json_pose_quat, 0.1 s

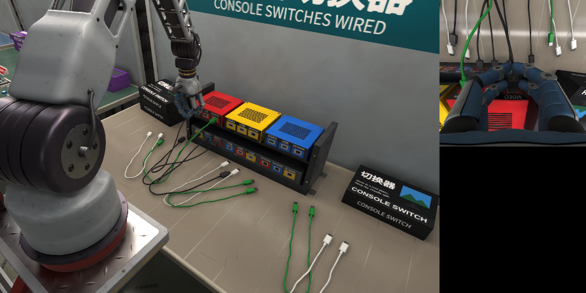R 736 220 971, 2 0 -100, -3 100 0, 0, tips 19 -8 145, 18 6 144, -18 17 146, -18 -16 146. Base. Camera 66 -386 1481, 66 46 -59, 58 -81 2
{"arm": {"position": [0.736, 0.220, 0.971], "rotation": [0.008, -0.015, 1.000, 0.002], "gripper": 0.000, "thumb": [0.019, -0.008, 0.145], "index": [0.018, 0.006, 0.144], "middle": [-0.018, 0.017, 0.146], "ring": [-0.018, -0.016, 0.146]}, "base": [0.000, 0.000, 0.000]}

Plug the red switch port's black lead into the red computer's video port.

{"arm": {"position": [0.737, 0.220, 0.972], "rotation": [0.010, -0.014, 1.000, 0.002], "gripper": 0.035, "thumb": [0.019, -0.025, 0.146], "index": [0.018, 0.026, 0.147], "middle": [-0.018, 0.025, 0.147], "ring": [-0.018, -0.025, 0.146]}}
